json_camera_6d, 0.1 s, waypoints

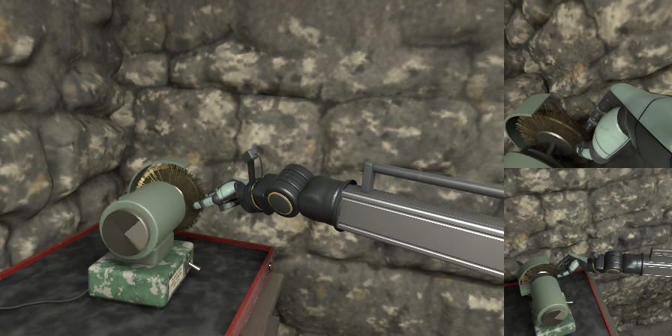R -107 72 804, -91 34 22, 16 -20 97, 8, tips 15 30 124, 15 61 125, 7 44 63, -10 42 56. Camera 1344, 7 -97 -21
{"arm": {"position": [-0.107, 0.072, 0.804], "rotation": [-0.373, -0.919, -0.128, 0.160, -0.199, 0.967], "gripper": 0.008, "thumb": [0.015, 0.030, 0.124], "index": [0.015, 0.061, 0.125], "middle": [0.007, 0.044, 0.063], "ring": [-0.010, 0.042, 0.056]}}

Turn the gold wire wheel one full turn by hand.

{"arm": {"position": [-0.116, 0.097, 0.810], "rotation": [-0.337, -0.931, -0.138, 0.160, -0.202, 0.966], "gripper": 0.000, "thumb": [0.016, 0.045, 0.120], "index": [0.018, 0.047, 0.121], "middle": [0.007, 0.044, 0.063], "ring": [-0.010, 0.042, 0.057]}}
